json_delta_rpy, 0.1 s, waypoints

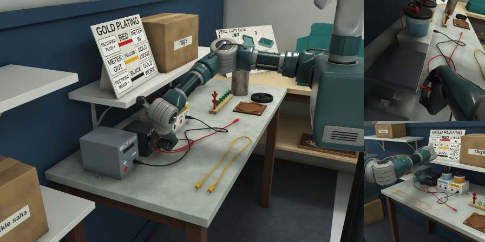R 609 -11 21, 44 9 -89, -26 -94 -22, 0, tips 17 37 106, 18 57 109, 7 45 63, -10 43 57, -22 41 51. Base. Camera 202 1002 614, 26 -88 -40, -96 -28 -1

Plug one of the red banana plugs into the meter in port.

{"arm": {"position": {"x": 8.8, "y": -1.6, "z": 2.0}, "rotation": {"roll": 0.0, "pitch": -0.3, "yaw": 0.0}, "grip": 0.01, "thumb": {"thumb_x": 4.0, "thumb_y": 19.6, "thumb_z": -12.8}, "index": {"index_x": 4.6, "index_y": -19.8, "index_z": -15.1}, "middle": {"middle_x": 0.0, "middle_y": 0.0, "middle_z": -0.2}, "ring": {"ring_x": -0.1, "ring_y": 0.1, "ring_z": -0.1}, "little": {"little_x": 0.9, "little_y": 0.0, "little_z": 0.1}}, "base": {"forward": -0.5, "left": 0.1, "turn_left": 0.0}}
